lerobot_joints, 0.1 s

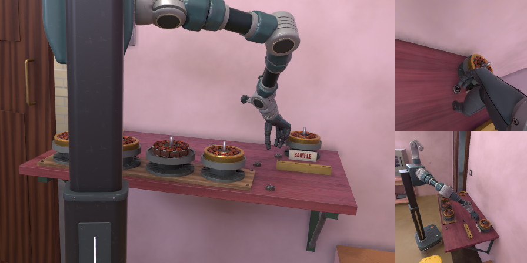R joints 55 76 -99 73 39 -34 95, 448 -608 51, 0 0 -100, 58 -82 0, 41, tips 15 19 124, 24 74 125, 6 75 125, -10 40 66, -22 39 59. Torso joints 847. Base. Camera -1071 -97 478, 96 -14 -24, -13 -99 4
{"j1.pos": 55.1, "j2.pos": 76.1, "j3.pos": -98.8, "j4.pos": 73.3, "j5.pos": 38.9, "j6.pos": -34.4, "j7.pos": 94.9, "grip.pos": 42, "thumb_x.pos": 14.9, "thumb_y.pos": 18.8, "thumb_z.pos": 124.1, "index_x.pos": 23.7, "index_y.pos": 74.5, "index_z.pos": 125.2, "middle_x.pos": 6.2, "middle_y.pos": 74.6, "middle_z.pos": 125.2, "ring_x.pos": -10.1, "ring_y.pos": 39.8, "ring_z.pos": 65.8, "little_x.pos": -21.7, "little_y.pos": 39.2, "little_z.pos": 59.4, "t1.pos": 846.6, "forward.pos": 0.0, "left.pos": 0.0, "turn_left.pos": 0.0}

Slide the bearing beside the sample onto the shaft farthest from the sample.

{"j1.pos": 54.2, "j2.pos": 74.9, "j3.pos": -98.9, "j4.pos": 71.7, "j5.pos": 38.4, "j6.pos": -33.5, "j7.pos": 95.8, "grip.pos": 42, "thumb_x.pos": 15.0, "thumb_y.pos": 18.8, "thumb_z.pos": 124.1, "index_x.pos": 23.2, "index_y.pos": 74.4, "index_z.pos": 125.2, "middle_x.pos": 6.2, "middle_y.pos": 74.6, "middle_z.pos": 125.2, "ring_x.pos": -10.2, "ring_y.pos": 39.9, "ring_z.pos": 65.1, "little_x.pos": -21.5, "little_y.pos": 39.3, "little_z.pos": 59.4, "t1.pos": 846.5, "forward.pos": 0.0, "left.pos": 0.0, "turn_left.pos": 0.0}
